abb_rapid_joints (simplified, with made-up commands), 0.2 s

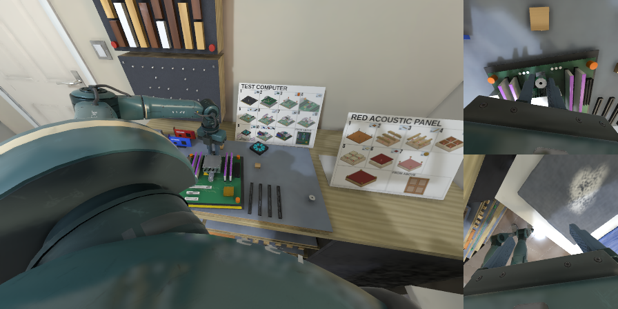R joints 99 84 -95 118 -87 93 -145, 362 -380 216, 0 0 -100, 0 -100 0, 110. L joints 47 84 -64 100 -97 73 -142, 377 477 78, 1 0 -100, 37 -93 0, 25. Torso joints 444. Base. Head 46 44. Camera 86 59 555, 50 51 -70, 72 -69 0
T_ROB_R: MoveAbsJ [99.1,83.5,-94.8,118.2,-87.1,93.2,-145.3], v10, fine, tool0;
T_ROB_R: g_MoveTo 110.0;
T_ROB_L: MoveAbsJ [46.6,84.0,-63.9,99.8,-97.5,73.3,-142.1], v10, fine, tool0;
T_ROB_L: g_MoveTo 25.2;
Set_torso [443.9];
Set_base [0.0,0.0,0.0];
Set_head [46.1,44.4];

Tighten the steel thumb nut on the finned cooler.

T_ROB_L: MoveAbsJ [50.4,84.0,-67.8,99.4,-96.9,73.4,-114.0], v80, fine, tool0;
Set_base [0.0,0.1,0.0];
Set_head [46.0,44.4];
